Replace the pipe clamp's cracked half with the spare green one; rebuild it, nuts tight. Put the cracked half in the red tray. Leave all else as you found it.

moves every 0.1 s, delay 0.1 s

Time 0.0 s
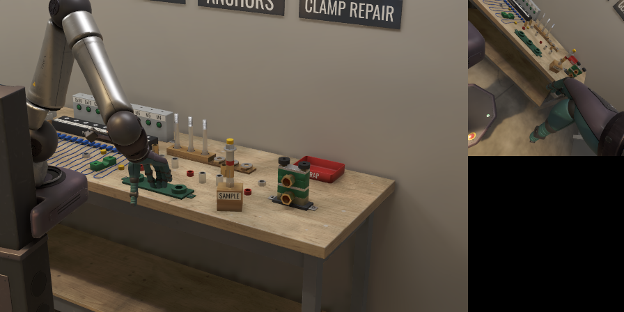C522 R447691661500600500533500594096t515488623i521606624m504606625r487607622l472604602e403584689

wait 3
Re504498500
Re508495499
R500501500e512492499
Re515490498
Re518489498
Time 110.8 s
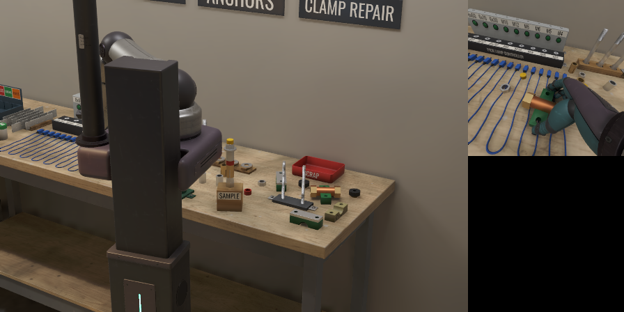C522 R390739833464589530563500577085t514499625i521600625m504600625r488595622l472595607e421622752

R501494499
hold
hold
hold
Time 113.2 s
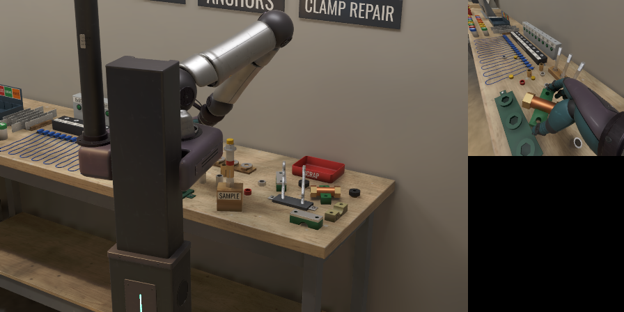C522 R465713798453588492485502599085t514499625i521600625m504600625r488594622l472595607e537611722

R565485477501477500500
R567485473501475501500
R567486470501474502500
R567486469501474502500t505548494e508534461
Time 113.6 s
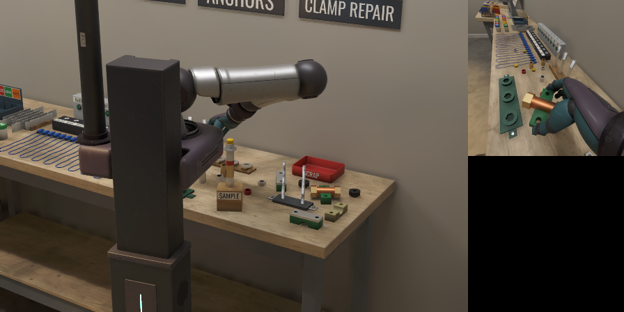C522 R483710791457589483464501593085t514499625i521600625m504600625r488594622l472595607e548630702

R566487469500475502500e504522474
R566487469500476501500e502514485
R565487469499477501500e501505492
R565487469499478500500e500500497
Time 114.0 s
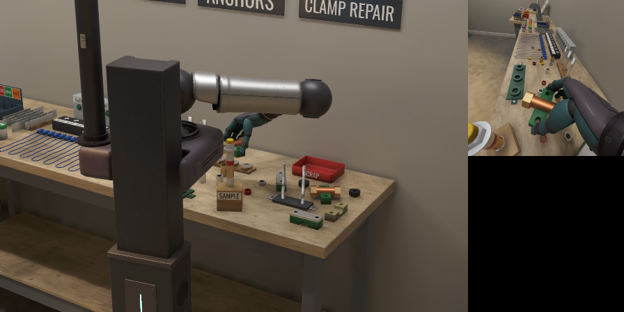C522 R507706780463588471438500579085t516499625i521600625m504600625r488594622l472595607e551640690

R565487469499479500500
R565487469499481500500
R565488470499483500500t502548494
R564491471499485500500e499495508
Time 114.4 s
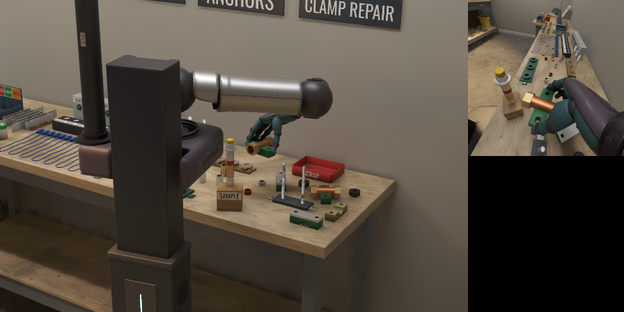C522 R526702771468588465425499566085t516499625i521600625m504600625r488594622l472595607e551639689

R561495472499487500500e498498509
R549502477499490500500
R535508484499493499500
R519509491499496499500
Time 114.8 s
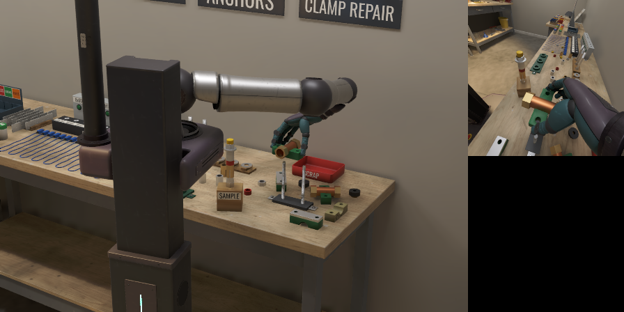C522 R545702763473588461417499555085t516499625i521600625m504600625r488594622l472595607e551639691

R509506496t501548494i499467501
hold
hold
hold
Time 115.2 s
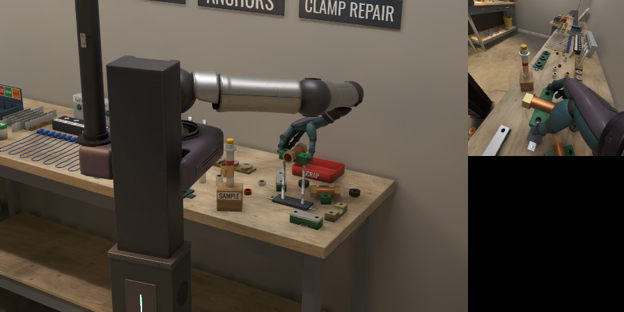C522 R549704761474588459415500553085t515499625i521600625m504600625r488594622l472595607e550640693

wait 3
R497499500
R496499500
hold
hold
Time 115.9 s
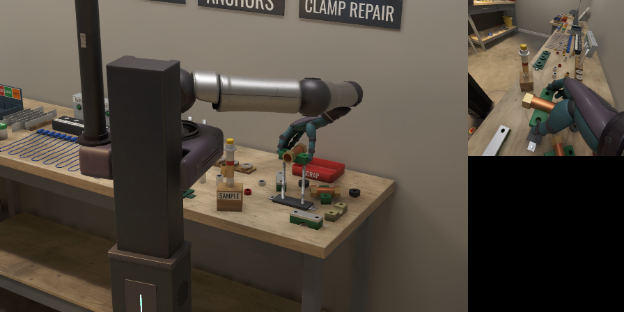C522 R548704762475588459415500553085t515499625i521600625m504600625r488594622l472595607e550639693

hold
R499502500
R499505500
R499508500500500501500
R499509499
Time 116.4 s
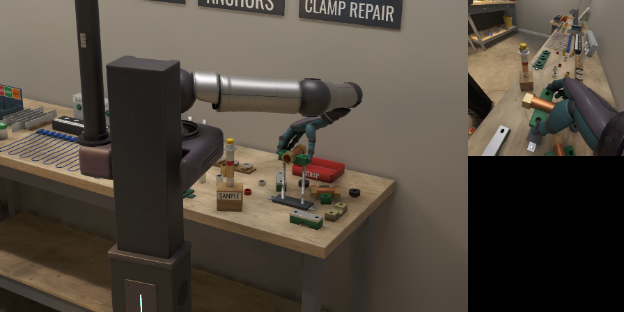C522 R548706762474588459415500553085t515499625i521600625m504600625r488594622l472595607e550640693

hold
hold
R499500500
hold
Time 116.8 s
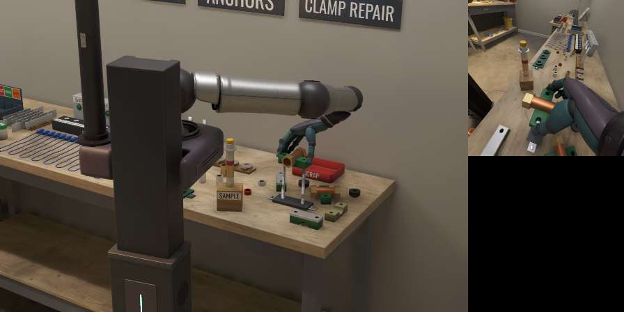C522 R548708761474587459415499553085t515499625i521600625m504600625r488594622l472595607e550641694

hold
hold
R499510499
R499522499
R499534499e495521507
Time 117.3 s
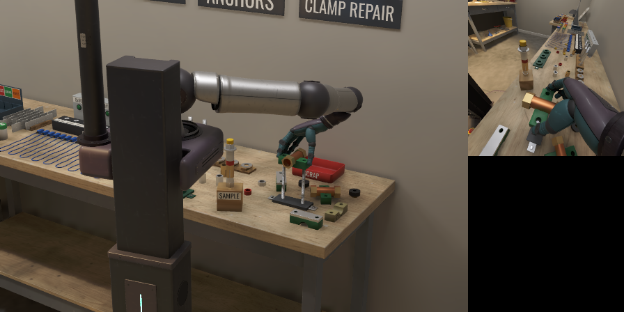C522 R548710762474588459415499553085t515499625i521600625m504600625r488594622l472595607e550643695

R499539500
R498542500
R498542500
R499542500
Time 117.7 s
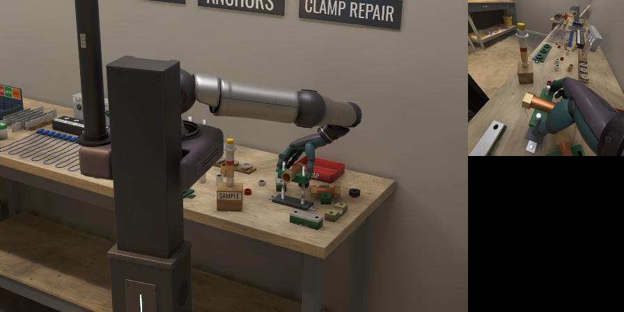C522 R548723762473587459415499553085t515499625i521600625m504600625r488594622l472595607e547650698

R499541500
R499535500
R499527500t503547495
hold
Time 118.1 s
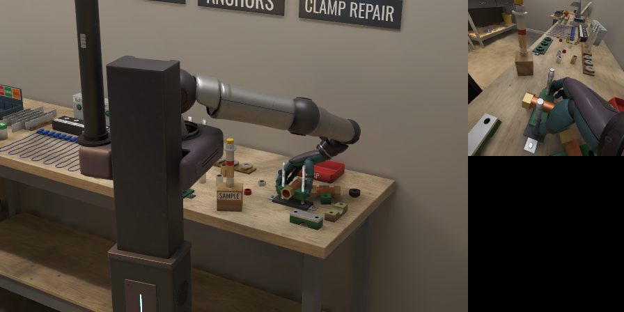C522 R548735762473587459415499553085t515499625i521600625m504600625r488594622l472595607e544656703

R499507500
hold
hold
hold
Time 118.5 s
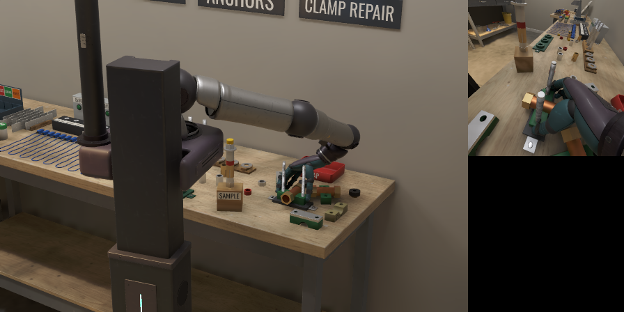C522 R548738762474587459415499553085t515499625i521600625m504600625r488594622l472595607e544657703

R499499499t502536498i499475502m500486500
Rt500512501i499492501m500495500
Rt500499500i500501500m500501500r500501500l500501500
Rt500497500i500503500m500503500r500504500l500503499
Rt500496500i500504500m500505501r500506500l500505498
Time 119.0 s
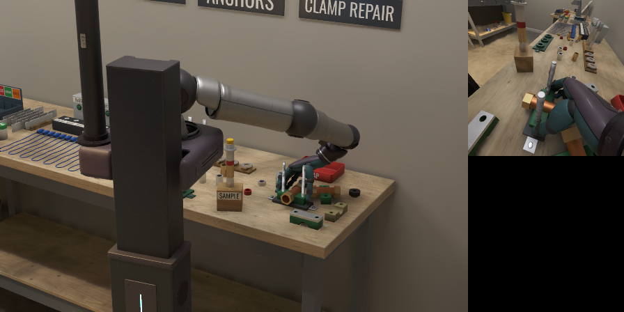C522 R548738762474588459415499553088t515497625i521601625m504601625r488595622l472595607e544657703

Rt500493499i500504499m500505500r500511500l500508496
Rl500506496
Rt500496499
Rt500498499
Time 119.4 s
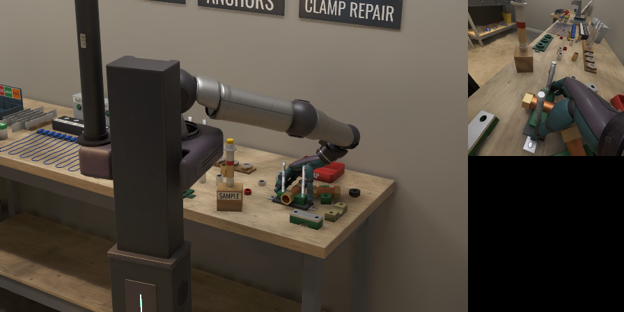C522 R548737762474587459415499553096t515490624i521605624m504607626r488606622l472602603e544657703

hold
R499497500m500499500
R499486500e503496494
R499472500
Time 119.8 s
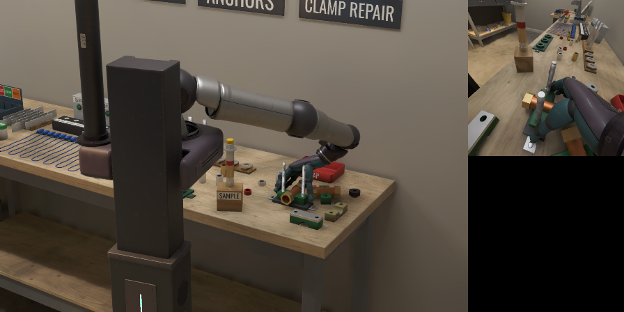C522 R548737762474587459415499553096t515488623i521606624m504607625r488607622l473601604e544657703

R499454499
R499440499t500499500
R499432499
R499431499e510465482
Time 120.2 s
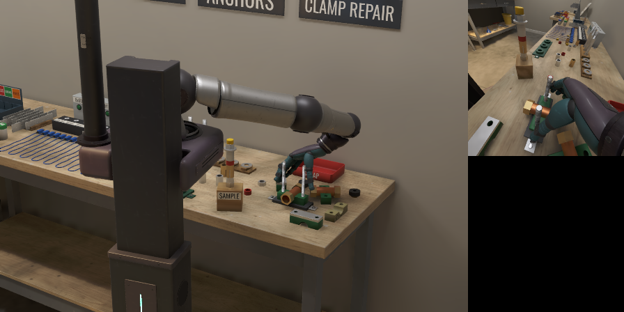C522 R548723762474588459415499553096t515488623i521606624m504606625r488607622l473601604e548648697

R498440503500503500500
R497453508500507500500
R495472517500513500500
R493490527500519500500
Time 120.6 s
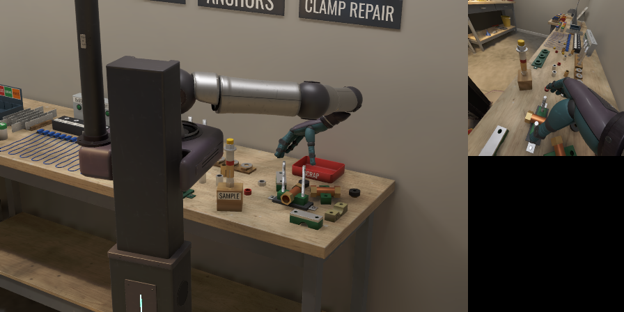C522 R548707763473588460417500555096t515487623i521606624m504606625r488607622l473601604e550641694

R491510538499529501500
R490525546499539501500e499518494
R489536550499547501500e499525486
R489543550500552501500
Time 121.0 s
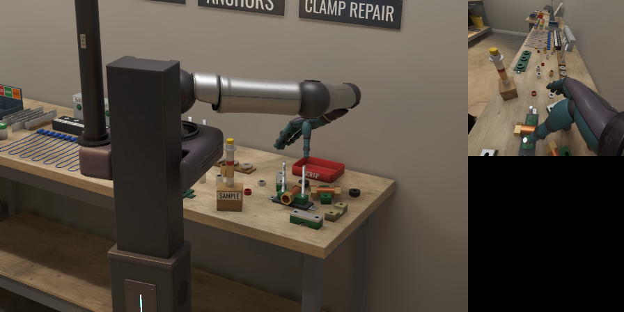C522 R545708776461587470440500580096t515487623i521606624m504606625r488607622l473601604e550644692

R489547546500550501500
R490549540501545501500
R492545529501533500500
R495538519501523500500
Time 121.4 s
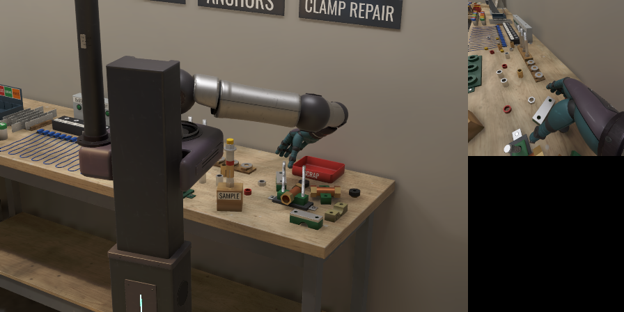C522 R542721790451587490482501598096t515487623i521606624m504606625r488607622l473601604e550649688

R497525509
R498514504
hold
R499502500500501499500
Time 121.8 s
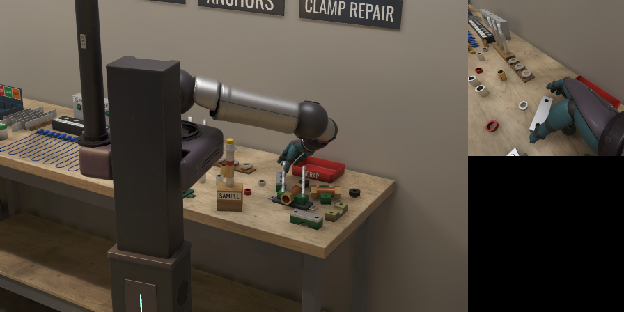C522 R540731795450586501502500600096t515487623i521606624m504606625r488607622l473601604e549654688

hold
hold
R499499499
R499500499
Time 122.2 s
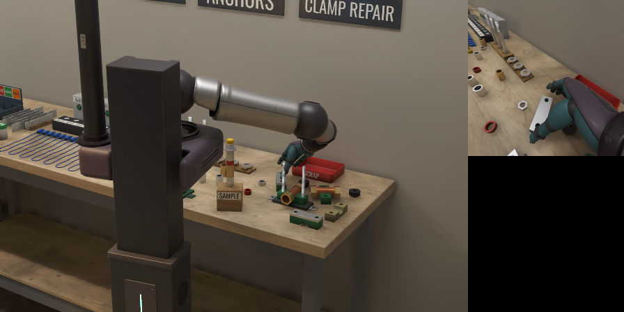C522 R540731795450587501502500600096t515487623i521606624m504606625r488607622l473601604e549654688

R499508498
R499516497e495515498
R499522497e494520501
R499522497e494519502
R499516498e496512504
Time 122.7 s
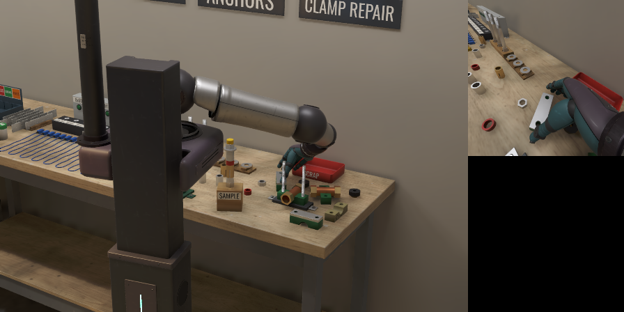C522 R540736794450587501502500600096t515487623i521606624m504606625r488607622l473601604e547659688

R499509499
hold
hold
hold
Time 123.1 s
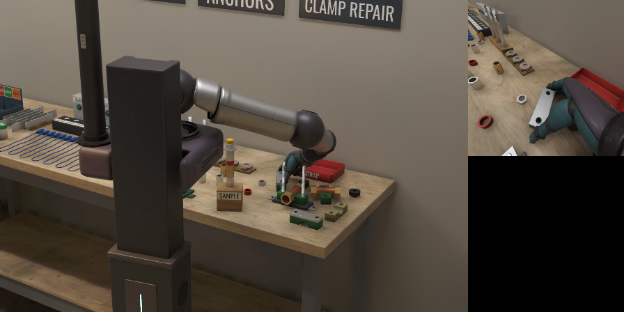C522 R540740794450587501502500600096t515487623i521606624m504606625r488607622l473601604e547660689

hold
R499500499t500513502i500488502m500488500r500488500l499495503
hold
R499501499t500505501i500498501m500495500r500490500l500495502
R499502499t500520505i499492503m500500501r499500500l500501500
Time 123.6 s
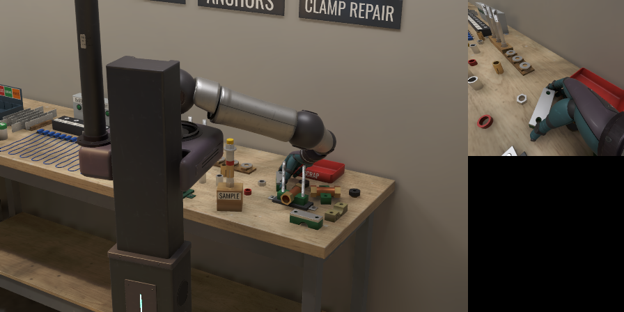C522 R540740794450587501502500600094t516490622i521601625m504598625r488596622l472596607e547660689

R499502499501500500500t500539504i499478504m500496501r500502500
R499503500t500554499i499466503m500489500
R499502500m500487500
R499500500i498466503m500485500
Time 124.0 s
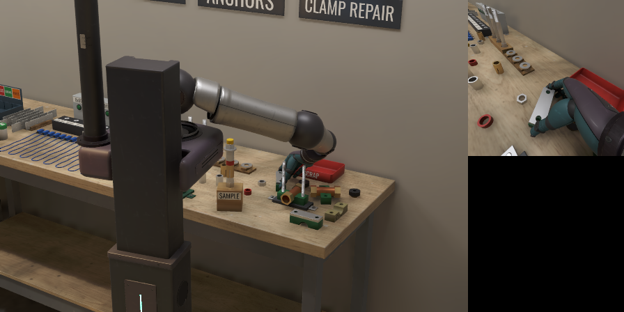C522 R541740794450587501502500600089t517497626i522603625m504600626r488597622l472595607e546660689

R499497500m500483500
R499494499
R499492499
R499490499
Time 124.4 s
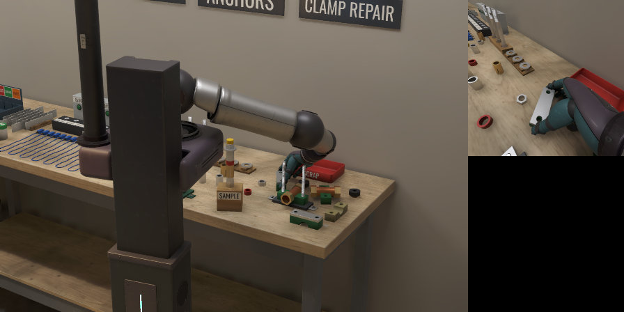C522 R540739794450587501502500600087t514500626i522602625m503601626r488597622l472596607e547660688

hold
hold
R499496500
hold
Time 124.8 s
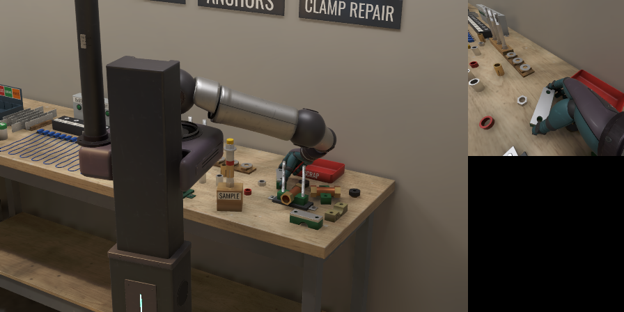C522 R540737794450587501502500600087t514500626i522602625m503601626r488597622l472596607e547659688

hold
Rt502545497m502482500
R499497499
R499486499
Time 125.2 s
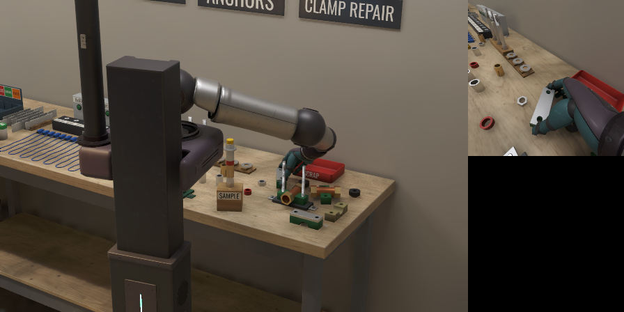C522 R540737794450587501502500600087t514500626i522602625m504601626r488597622l472596607e547658688

R500473499
R500459498500497500500
R500450496500493500500
R501447489500485500500e506475499
